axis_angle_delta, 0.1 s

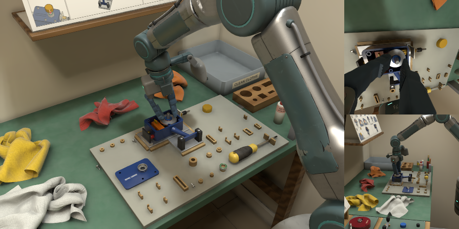R 614 -98 94, -10 -20 -97, -44 -87 22, 26. Base. Camera 13 436 695, 59 -53 -60, -66 -75 0

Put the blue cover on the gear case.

position: -0.5 0.8 0.9; rotation: 0.16 -0.04 -0.99 1.5; gripper: 2.9
base: 0.0 0.0 0.0
